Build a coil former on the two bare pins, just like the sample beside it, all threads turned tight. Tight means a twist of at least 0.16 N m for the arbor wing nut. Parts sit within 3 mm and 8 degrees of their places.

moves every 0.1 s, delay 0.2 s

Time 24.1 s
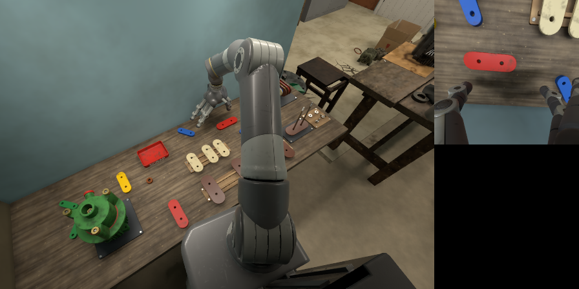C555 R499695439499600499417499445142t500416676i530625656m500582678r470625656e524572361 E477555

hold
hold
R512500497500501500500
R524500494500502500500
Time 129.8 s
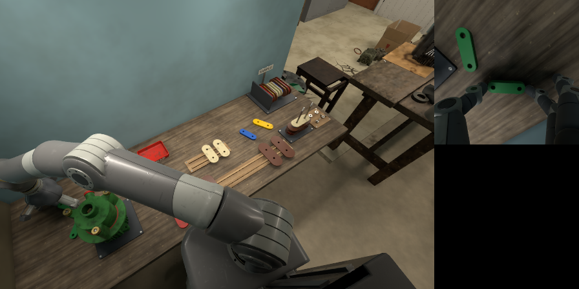C555 R344703321500600500402500518077t500449676i530598675m500548678r470597675e434596307 E477555

R520444508500505500500
R524441509500506499500
R525440509500506499500
R526441509500507499500
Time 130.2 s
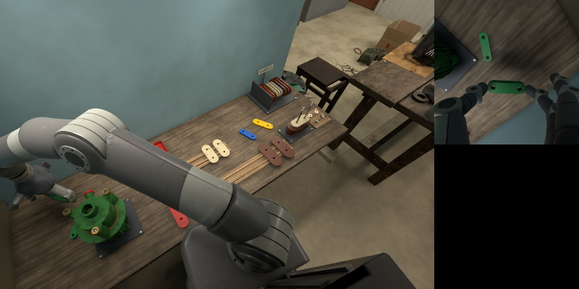C555 R349684324499600500403499523076t500449676i530596676m500549678r470595676e441578308 E477555

R526441509500507499500
R527441510499507499500
R532446512499508499500
R539452516500510499500
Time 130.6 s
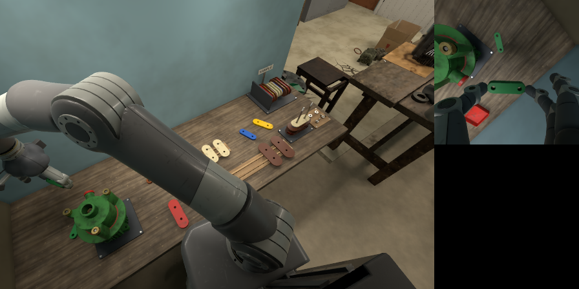C555 R362654328499600500406498534077t500449676i530596676m500549678r470594677e453558308 E477555

R549464518500512499500
R556476520500514499500
R560488523499516499500
R561496523499516499500
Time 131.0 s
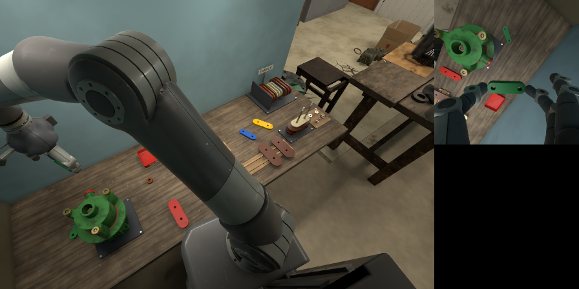C555 R378637333498600500411498546077t500449676i530596676m500549678r470594677e470541306 E477555

R561500523500516499500
R561500522500516499500
R561500522499516499500
R561500523500516499500
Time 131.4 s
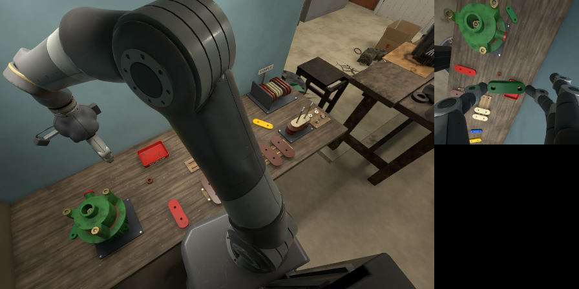C555 R408634344498600501427498569077t500449676i530596676m500549678r470594677e489530301 E477555

R561500523500515499500
R560500522500515499500
R561500522500516499500
R560500522499516499500
